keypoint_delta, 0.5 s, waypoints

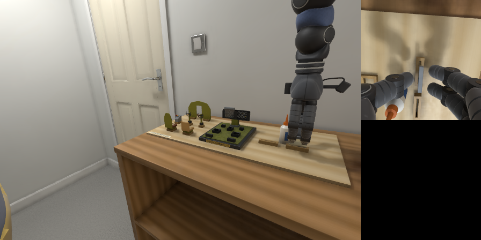R 341 216 456, 0 100 -1, -60 -1 -80, 22, tips 0 -23 176, 15 21 178, -15 22 178. Base. Camera 277, -2 30 95, 100 7 0

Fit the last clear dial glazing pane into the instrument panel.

R501501499493499494504500510t500505500i500495500m500496500 B500500500
